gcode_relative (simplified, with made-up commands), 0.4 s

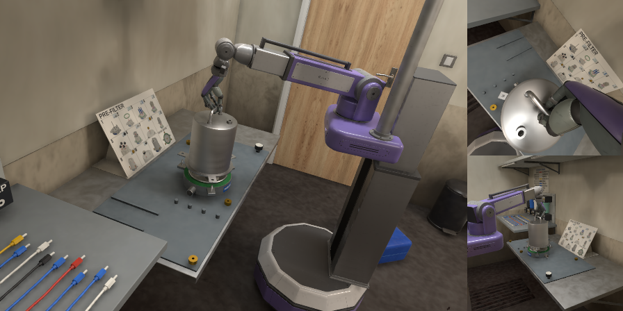R 590 239 1065, -50 -4 -87, 86 8 -50, 0, tips 17 46 120, 18 63 123, 4 59 122, -12 59 119, -28 57 108. Base. Camera 324 1434 1555, 13 -86 -49, -97 -22 14

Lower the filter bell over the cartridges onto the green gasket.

G91 G1 X0.0 Y0.2 Z-8.4 A0.0 B0.0 C0.0 S0.0
